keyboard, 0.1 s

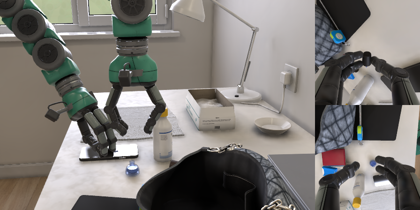R -48 243 623, 0 100 1, -100 0 8, 32, tips 0 -25 145, 12 24 146, -12 25 147. L -128 321 686, 47 83 -30, -54 54 65, 14, tips 0 14 146, 12 -16 146, -12 -17 147. Camera 390, 0 30 95, 100 2 0

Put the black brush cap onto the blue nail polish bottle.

R> w1 x1 L> d4 r3 w2 k6 q4 j2 x14
